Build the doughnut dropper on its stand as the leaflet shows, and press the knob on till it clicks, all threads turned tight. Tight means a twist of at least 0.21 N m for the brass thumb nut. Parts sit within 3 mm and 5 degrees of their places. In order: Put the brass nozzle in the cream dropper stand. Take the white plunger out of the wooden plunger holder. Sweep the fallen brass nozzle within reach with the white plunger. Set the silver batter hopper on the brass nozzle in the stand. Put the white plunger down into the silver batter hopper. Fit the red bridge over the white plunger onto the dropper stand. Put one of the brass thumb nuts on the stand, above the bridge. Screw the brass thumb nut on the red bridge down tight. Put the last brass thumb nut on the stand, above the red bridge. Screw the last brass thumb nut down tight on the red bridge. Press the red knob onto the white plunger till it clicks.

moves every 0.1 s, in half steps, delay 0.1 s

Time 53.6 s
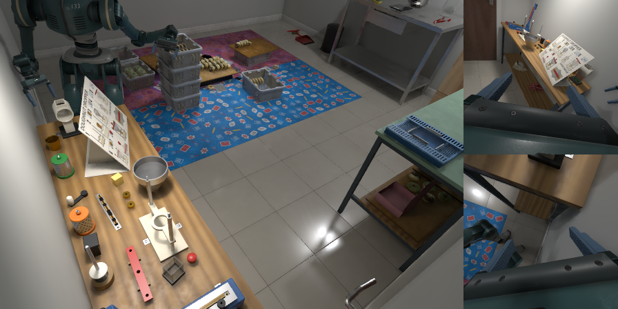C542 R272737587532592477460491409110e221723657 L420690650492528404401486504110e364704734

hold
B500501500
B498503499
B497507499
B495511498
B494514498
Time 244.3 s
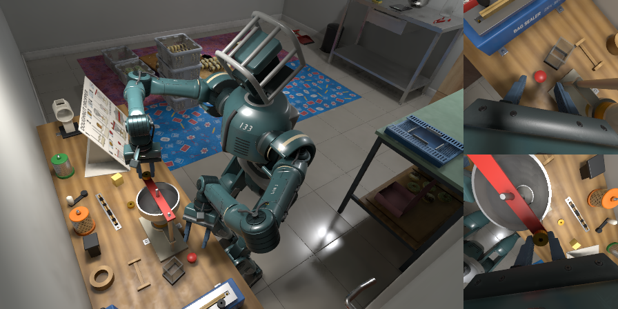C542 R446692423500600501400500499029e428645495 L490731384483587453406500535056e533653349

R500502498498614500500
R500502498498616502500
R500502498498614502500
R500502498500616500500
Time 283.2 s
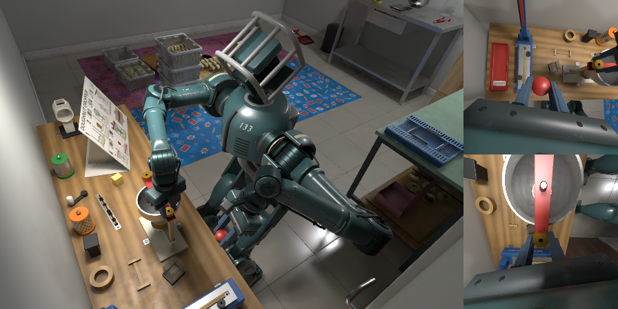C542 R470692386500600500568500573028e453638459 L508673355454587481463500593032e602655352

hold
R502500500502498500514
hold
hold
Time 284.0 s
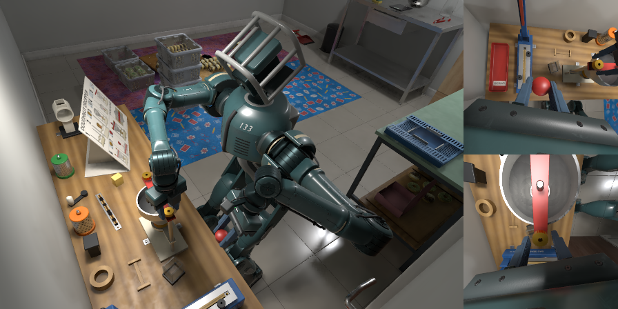C542 R470692386500600501567499574042e453638458 L508673355454587481463500593032e602655352

R500500500498398498500
R500500500500390498500
R500500500500390500500
R500500500500390500500
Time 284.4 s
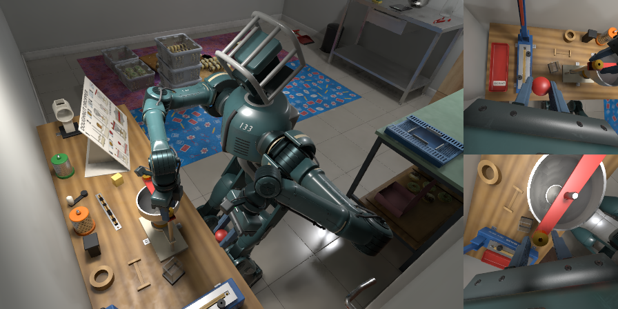C542 R470692386501600501500499600042e452641459 L508673355454587481463500593032e602655352

R500500500500392500500
R500502500500390500500
R500500500500390500500
R500500500500390498500
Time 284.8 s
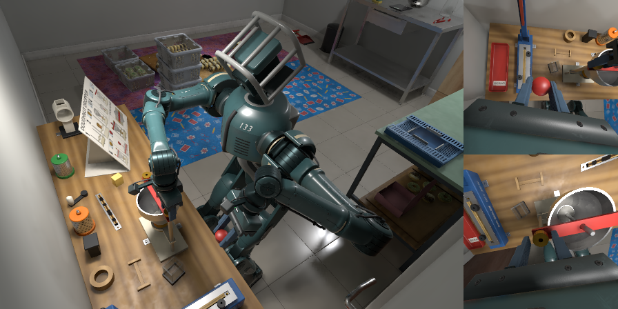C542 R470692386500600501428499569042e452643458 L508673355454587481463500593032e602655352

R500500500500392498500
R500500500498390498500
R500500500498390500500
R500500500500390500500
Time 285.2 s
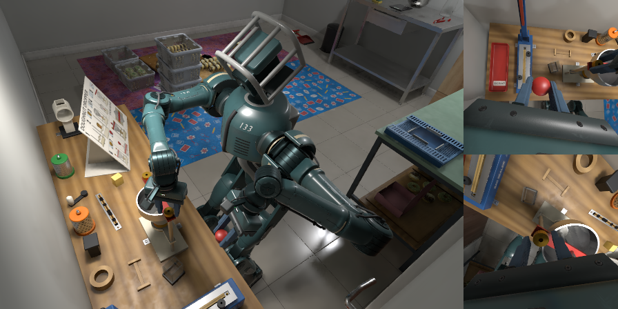C542 R470692386501600501400501496042e451645458 L508673355454587481463500593032e602655352

R500500500500390500500
R500500500500388500500
R500500500500390500500
R500500500500390498500
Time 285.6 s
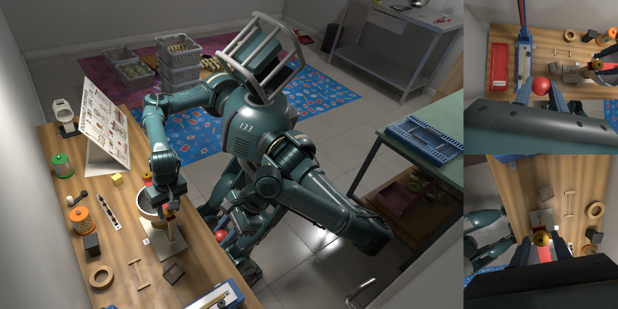C542 R470692386500600501434501425042e451646458 L508673355454587481463500593032e602655352

R500500500500390498500
R500500500500390500500
R500500500500388500500
R500500500500390500500
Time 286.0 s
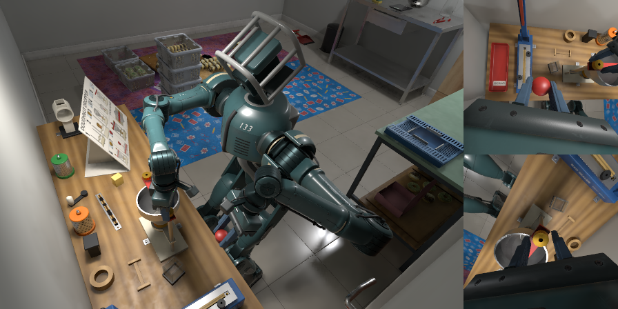C542 R470692386500600501508501400042e451647458 L508673355454587481463500593032e602655352

R500500500500390498500
R500500500500390498500
R500500500500388500500
R500500500500390500500
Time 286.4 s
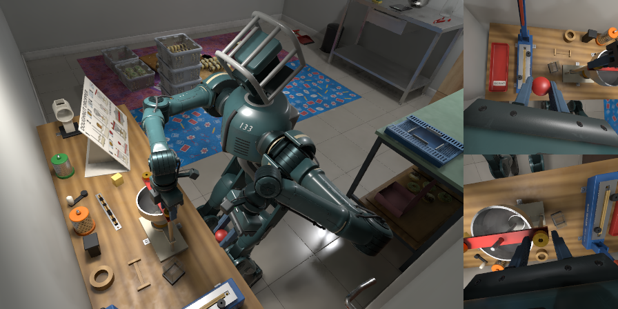C542 R470692386501600501577500437042e451648457 L508673355454587481463500593032e602655352

R500500500500422500500
R500500500500464500500
hold
R500500500500500500460
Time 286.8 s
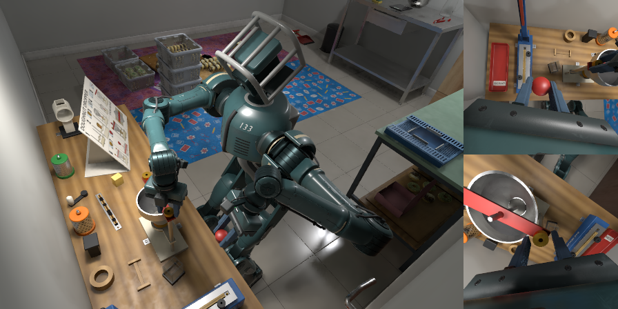C542 R470692386500600501597500478042e451648457 L508673355454587481463500593032e602655352

R500500500500502500460
R500500500500502500460
hold
hold
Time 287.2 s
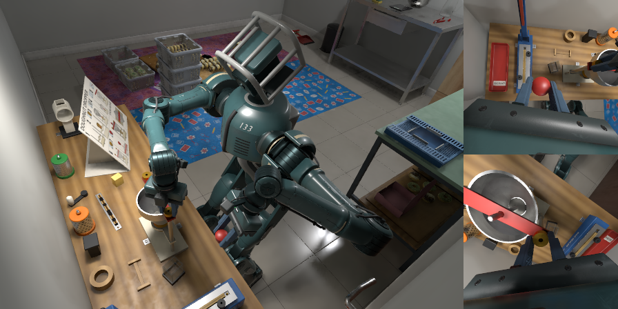C542 R470692386500600501597500477029e451648457 L508673355454587481463500593032e602655352

R500500500500532500500
R500500500500578500500
R500500500500606500500
R500500500500614500500
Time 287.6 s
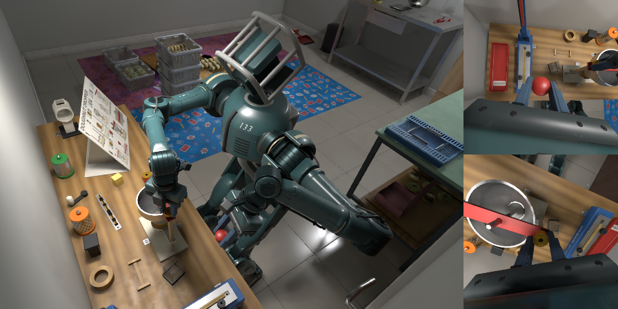C542 R470692386500600501583500444028e451648457 L508673355454587481463500593032e602655352

R500500500500616502500
R500500500500616502500
R500500500500614500500
R500500500502614500500
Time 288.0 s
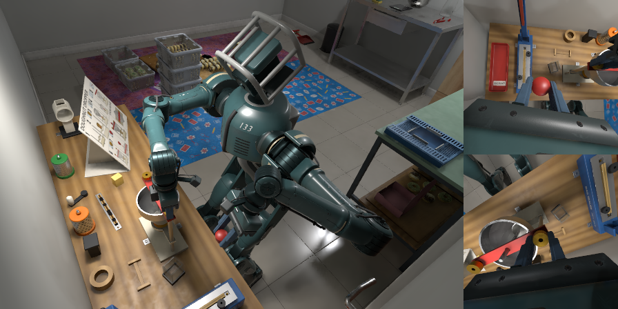C542 R470692386500600500514500401028e451647458 L508673355454587481463500593032e602655352

R500500500502616502500
R500500500502614502500
R500500500502614502500
R500500500500614500500
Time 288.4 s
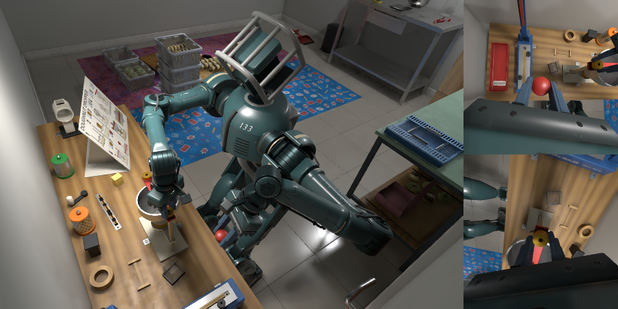C542 R470692386500600501436501423028e451645458 L508673355454587481463500593032e602655352

R500500500500616500500
R500500500500616500500
R500500500500614500500
R500500500502616500500
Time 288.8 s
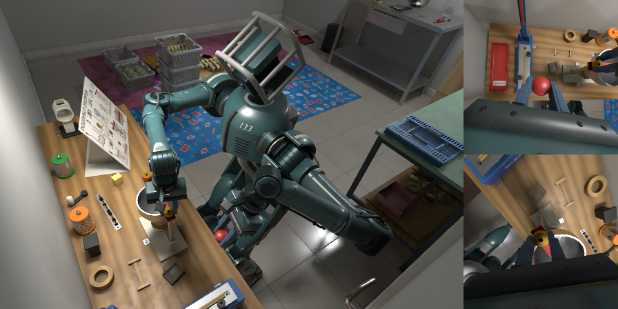C542 R470692386500600500400500497028e451644458 L508673355454587481463500593032e602655352

R500500500502614500500
R500500500500616502500
R500500500500616502500
R500500500500614500500
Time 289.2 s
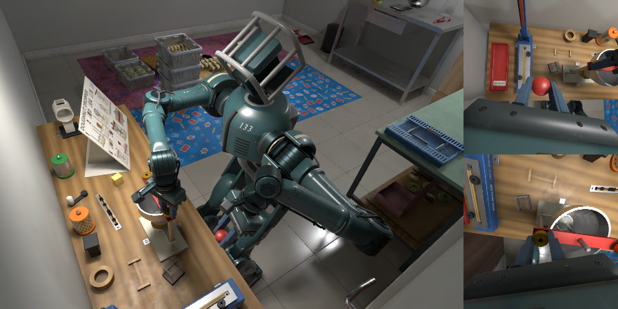C542 R470692386500600501423500564028e451643458 L508673355454587481463500593032e602655352

R500500500500614500500
R500500500502616502500
R502500500502614502500
R502500500502614500500
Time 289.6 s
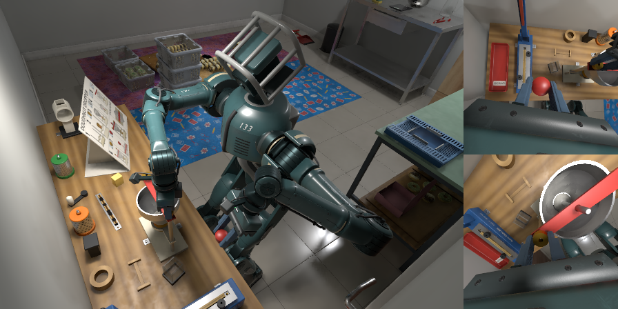C542 R470692386500600501507499600028e452640459 L508673355454587481463500593032e602655352

R502500500502598500500
R502500500502574500500
R502500500500544500500
R502500500500518500500
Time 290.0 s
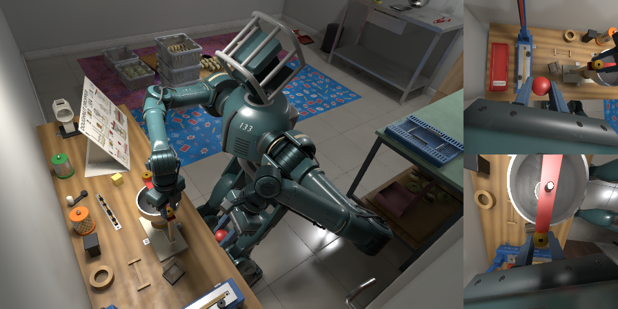C542 R470692386500600501565499576028e453638459 L508673355454587481463500593032e602655352

hold
hold
R502500500500500500514
hold
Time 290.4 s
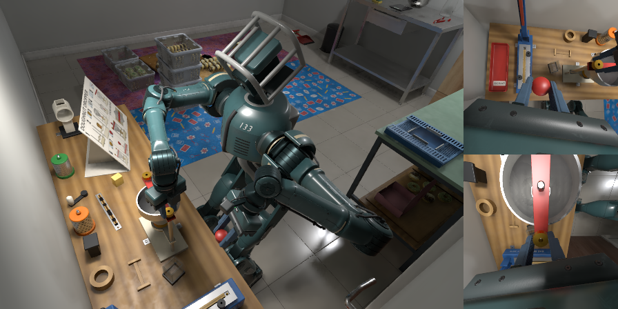C542 R470692386500600501568499573028e453638459 L508673355454587481463500593032e602655352

hold
hold
R498500500500486500500
R498500500500446500500
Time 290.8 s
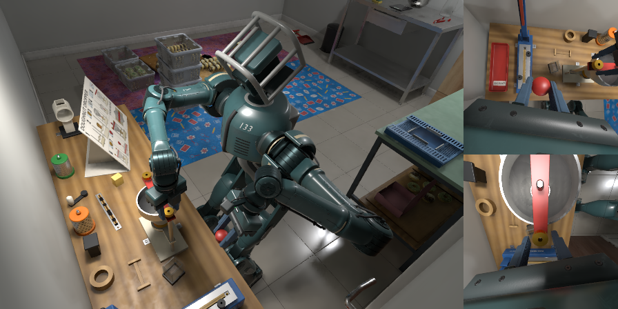C542 R470692386500600500568499574042e453638459 L508673355454587481463500593032e602655352

R498500500500408500500
R500500500500394500500
R500500500500390500500
R500502500500388500500
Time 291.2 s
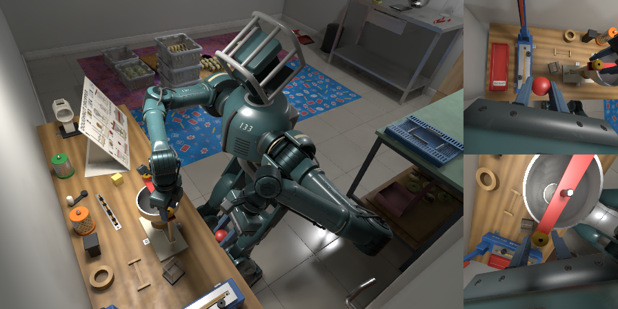C542 R470692386500600501510499600042e452641458 L508673355454587481463500593032e602655352

R500500500500390498500
R500500500500390498500
R500500500500388500500
R500500500500390500500
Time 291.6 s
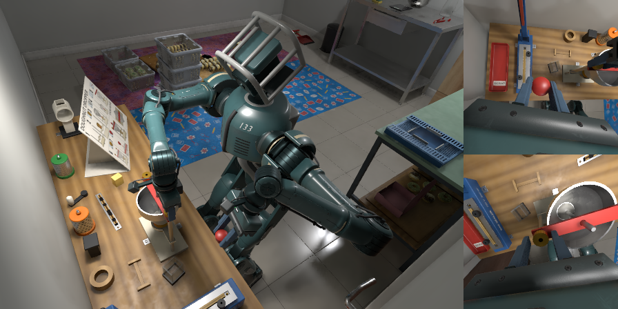C542 R470692386501600501435500576042e451643458 L508673355454587481463500593032e602655352

R500500500500390500500
R500500500498390498500
R500500500500390498500
R498500500500388500500
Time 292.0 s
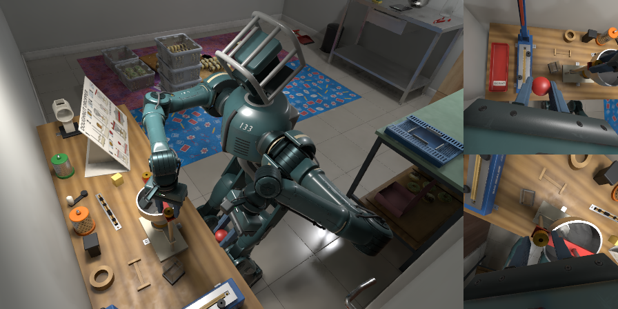C542 R470692386501600501400501505042e451645458 L508673355454587481463500593032e602655352

R500500500500390500500
R502500500500390498500
R500500500500392498500
R500500500498392500500
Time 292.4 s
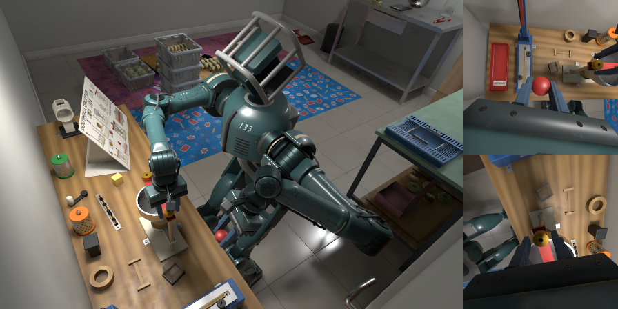C542 R470692386501600501427501431042e451646458 L508673355454587481463500593032e602655352

R500500500498390500500
R500500500500390500500
R500500500500390500500
R500500500500390500500
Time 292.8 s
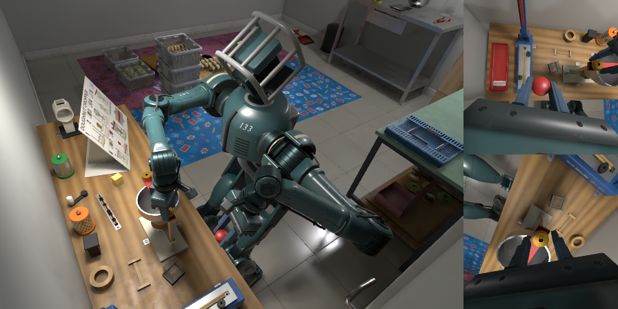C542 R470692386500600501499501400042e451647458 L508673355454587481463500593032e602655352

R500500500500390498500
R500500500500390498500
R500500500500390500500
R500500500500390500500
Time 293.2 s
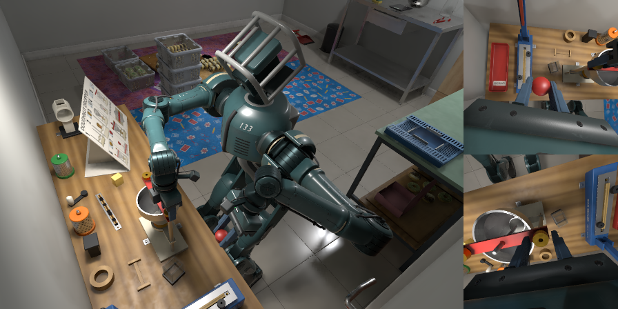C542 R470692386501600501571500430042e451648458 L508673355454587481463500593032e602655352

R500500500500404500500
R500502500500444500500
R500500500500480500500
R500500500
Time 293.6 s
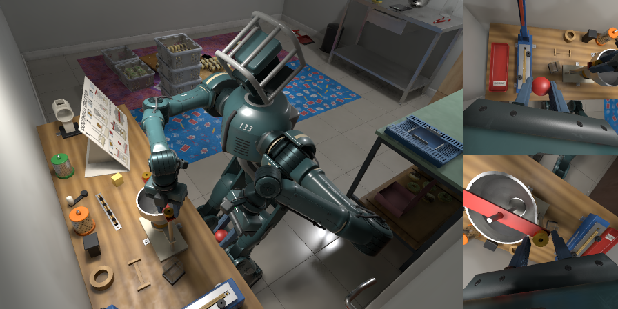C542 R470692386500600501597500477042e451649457 L508673355454587481463500593032e602655352

R500500500500500500460
R500500500500500500460
R500500500500500500460
hold
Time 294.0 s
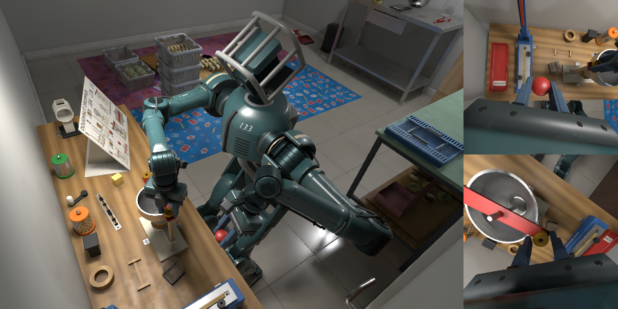C542 R470692386500600501598500478029e451649457 L508673355454587481463500593032e602655352

hold
hold
R500500500500514500500
R500500500500556500500
R500500500500594500500
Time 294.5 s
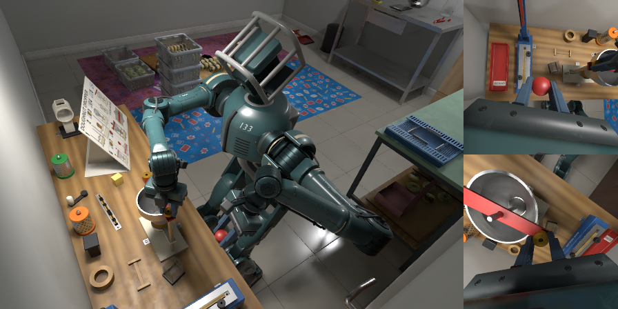C542 R470692386501600501595500469028e451648457 L508673355454587481463500593032e602655352

R500500500500610502500
R500500500500616502500
R500500500502616502500
R500500500502616500500
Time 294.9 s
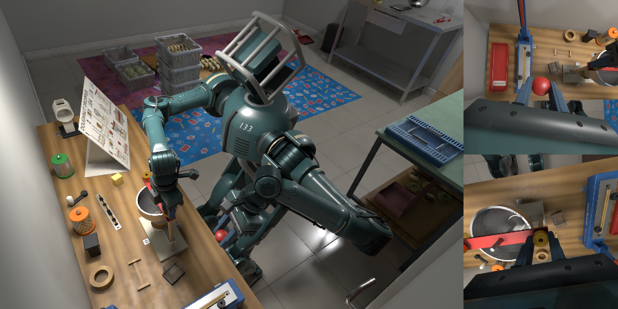C542 R470692386500600500544500410028e451647458 L508673355454587481463500593032e602655352

R500500500500614502500
R500500500500614502500
R500500500502614500500
R500500500502614500500
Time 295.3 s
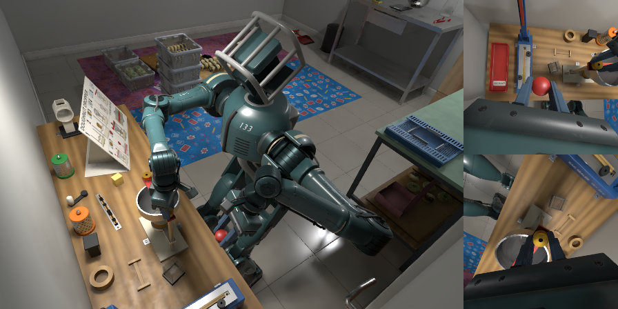C542 R470692386500600500463501407028e451646458 L508673355454587481463500593032e602655352

R500500500502614500500
R500500500502616500500
R500500500502616500500
R500500500502616500500
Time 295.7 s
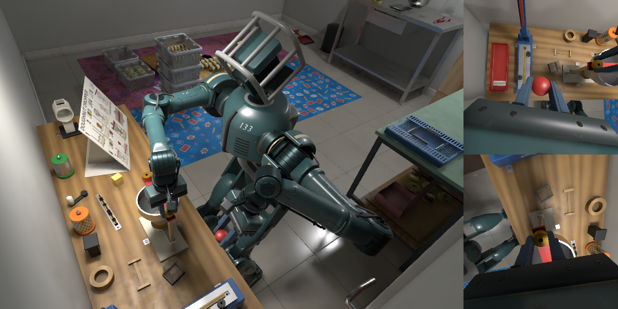C542 R470692386500600500406501465028e451645458 L508673355454587481463500593032e602655352

R500500500502616500500
R500500500502614500500
R500500500500616500500
R500500500500616502500
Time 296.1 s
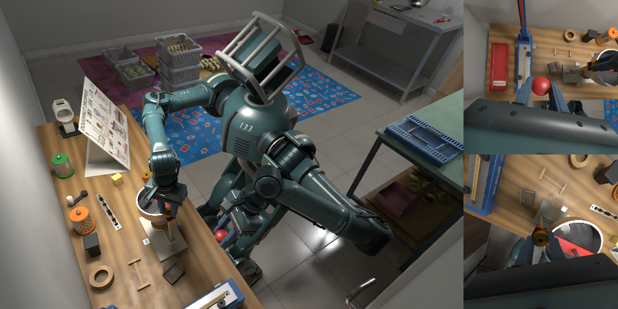C542 R470692386501600501411500546028e451643458 L508673355454587481463500593032e602655352

R500500500500614502500
R500500500502614502500
R500500500502614502500
R500500500502614502500
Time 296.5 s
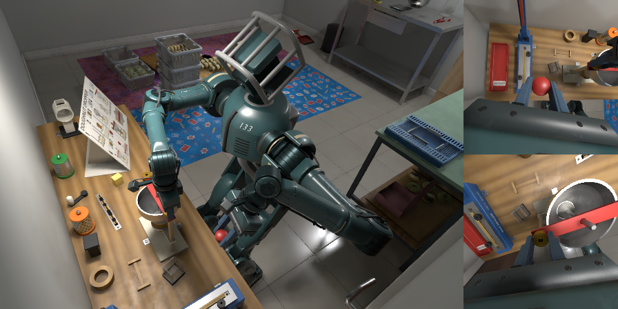C542 R470692386501600501475500597028e452641459 L508673355454587481463500593032e602655352

R500500500502616502500
R500500500502608502500
R500500500502588500500
R500500500502562500500
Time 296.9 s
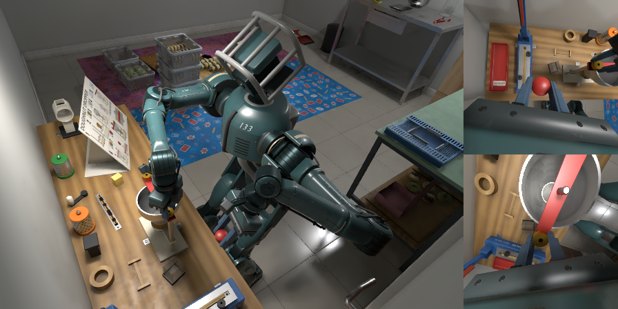C542 R470692386500600500551500586028e452639459 L508673355454587481463500593032e602655352

R500500500502534500500
hold
hold
R500500500500500500514
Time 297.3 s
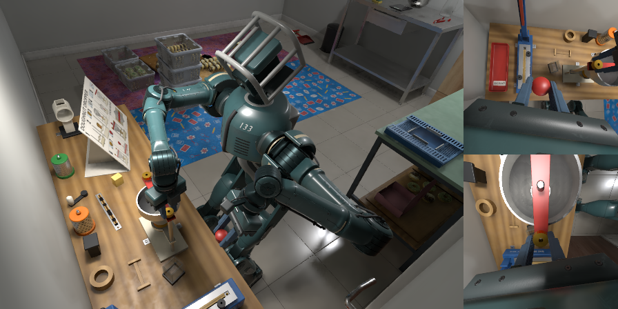C542 R470692386500600500568499573028e452638459 L508673355454587481463500593032e602655352

hold
hold
hold
R502500502502498500500
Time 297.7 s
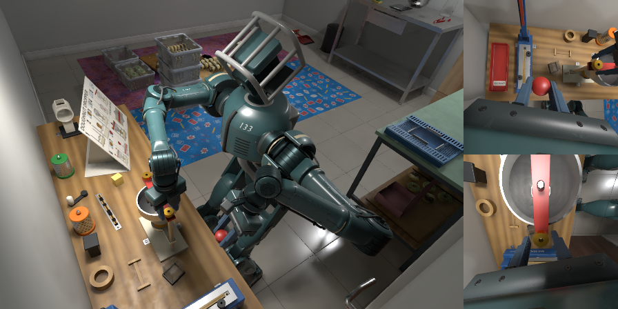C542 R470692386500600500569500573042e452638459 L508673355454587481463500593032e602655352

R500500500502466500500
R500500500500424500500
R500500500498398500500
R500500500500390498500
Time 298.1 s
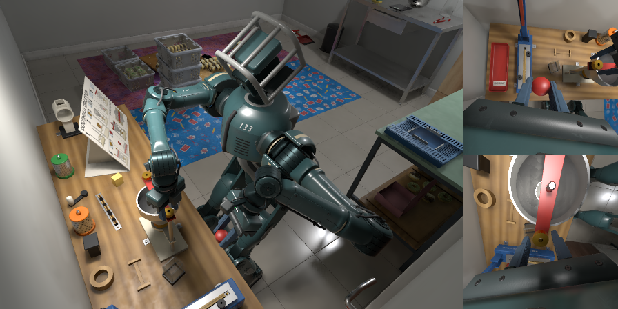C542 R470692386500600501539499592042e452640459 L508673355454587481463500593032e602655352

R500500500500390498500
R500500500500388500500
R500500500498390500500
R500500500500390500500
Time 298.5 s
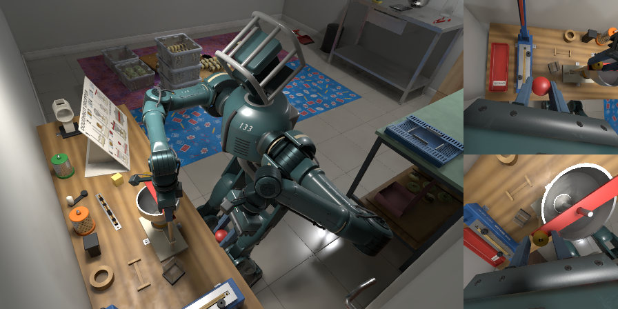C542 R470692386500600501461499592042e452642458 L508673355454587481463500593032e602655352

R500500500500388500500
R500500500500390500500
R500500500500390498500
R500500500500390498500
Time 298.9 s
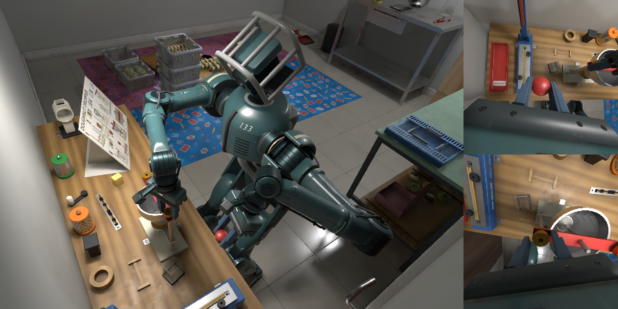C542 R470692386500600501406500535042e451644458 L508673355454587481463500593032e602655352

R500502500500390500500
R500500500500388500500
R500500500500388498500
R500500500500390498500
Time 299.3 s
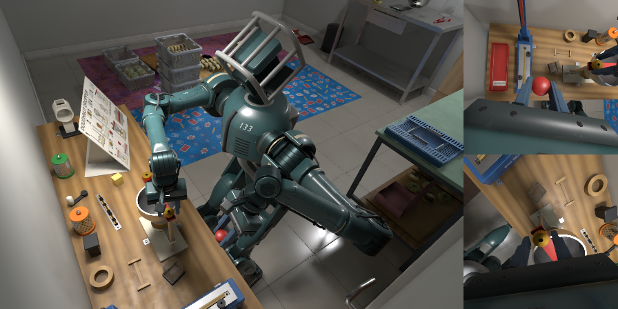C542 R470692386500600501410501457042e451646458 L508673355454587481463500593032e602655352

R500500500498390500500
R500500500498388500500
R500500500500390500500
R500500500500392500500
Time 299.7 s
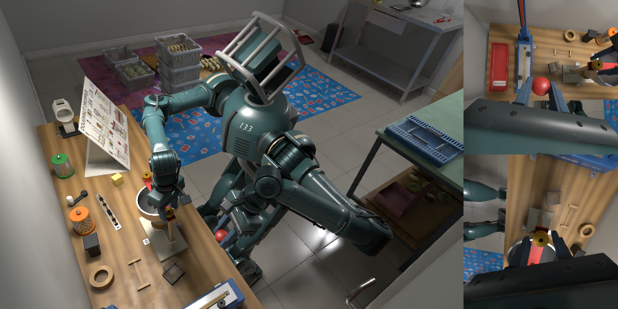C542 R470692386500600500469500405042e451647458 L508673355454587481463500593032e602655352

R500500500500390498500
R500500500500390498500
R500500500500390500500
R500500500500390500500
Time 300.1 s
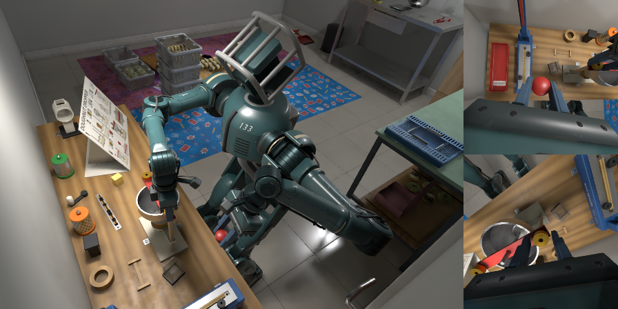C542 R470692386501600501547500411042e451648458 L508673355454587481463500593032e602655352

R500500500500388500500
R500500500500392500500
R500500500500422500500
R500500500500466500500
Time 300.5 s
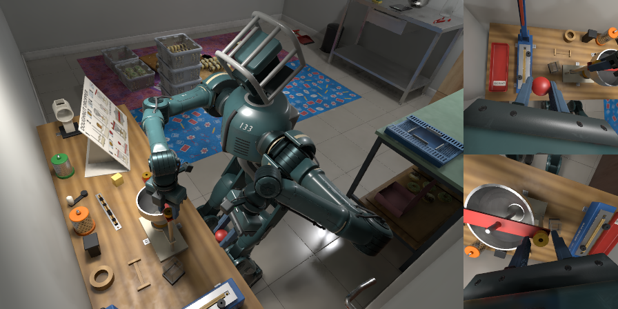C542 R470692386500600501595500470042e451649457 L508673355454587481463500593032e602655352

hold
R500500500500500500460
R500500500500500500460
R500500500500500500460
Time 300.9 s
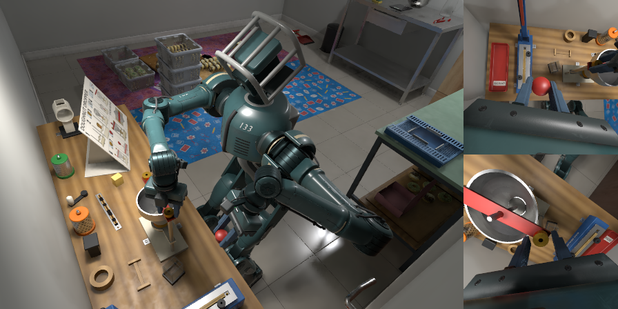C542 R470692386500600501597500478036e451649457 L508673355454587481463500593032e602655352

hold
R500500500500502500500
R500500500500534500500
R500500500500578500500
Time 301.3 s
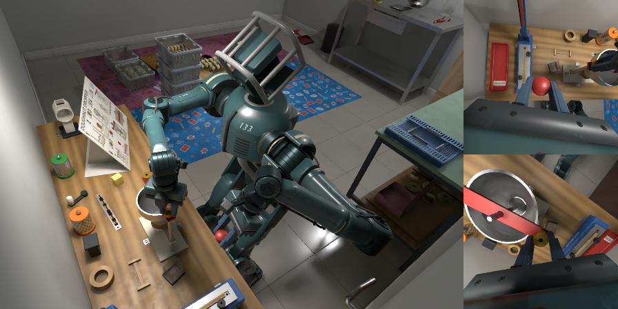C542 R470692386500600501597500475028e451649457 L508673355454587481463500593032e602655352

R500500500500606500500
R500500500500614500500
R500500500502614502500
R500500500502614502500
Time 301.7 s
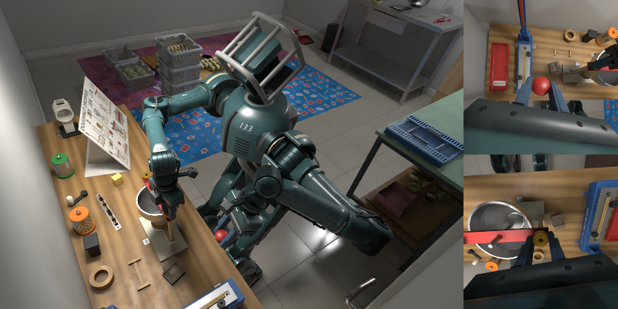C542 R470692386501600500553500415028e451648458 L508673355454587481463500593032e602655352

R500500500500614502500
R500500500500616502500
R500500500502616500500
R500500500502616500500
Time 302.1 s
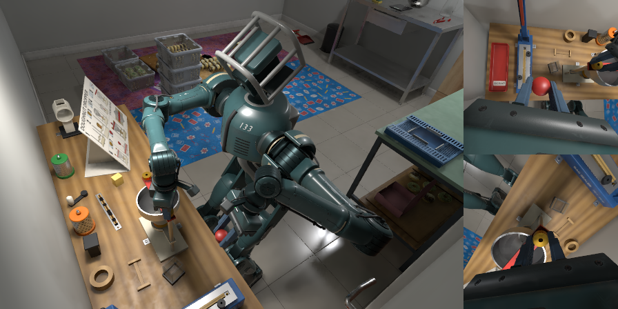C542 R470692386500600500473501404028e451647458 L508673355454587481463500593032e602655352

R500500500502614502500
R500500500502614502500
R500500500502614500500
R500500500500616500500
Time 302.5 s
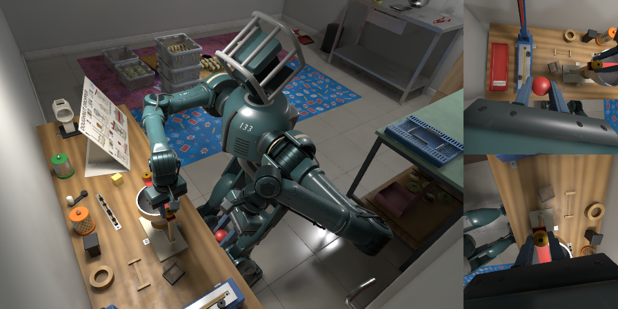C542 R470692386500600501410500456028e451645458 L508673355454587481463500593032e602655352

R500500500500614500500
R500500500500614500500
R500500500500616500500
R500500500502614500500
